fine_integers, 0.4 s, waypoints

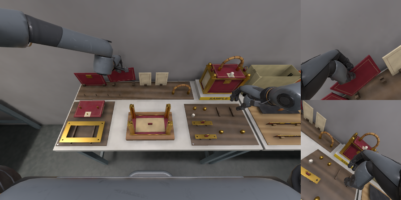R 437 -400 928, 0 0 -100, 100 1 0, 32, tips 17 22 123, 26 71 125, 6 71 124, -13 40 66. L 683 179 915, 28 0 -96, -96 -2 -28, 0, tips 17 -38 123, 24 -54 124, 6 -52 124, -13 -41 57. Base. Head 0 55. Camera 123 0 1404, 57 0 -82, 0 -100 0
43694,-39973,92817,-22154,-22270,-10,3242,1717,2223,12336,2572,7112,12492,560,7118,12411,-1310,4013,6631,68260,17854,91482,-20858,20524,-2935,0,1709,-3799,12337,2411,-5389,12423,560,-5206,12440,-1341,-4144,5748,0,0,0,-9,9604

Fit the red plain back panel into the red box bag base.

43647,-39996,92833,-22157,-22273,-19,3259,1728,2223,12333,2570,7167,12478,560,7123,12407,-1336,4078,6561,64795,15373,96052,-24678,15569,-1990,0,1884,-5678,11580,2312,-4509,12135,560,-4227,11990,-1326,-4149,5730,16,0,1,12,9598
